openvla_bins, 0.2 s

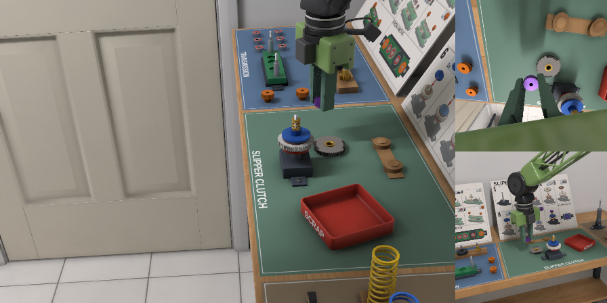R 164 -78 998, 6 84 53, 38 47 -79, 24. Camera 534, -6 -85 -53

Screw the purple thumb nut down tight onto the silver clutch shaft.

114 124 98 128 128 128 30
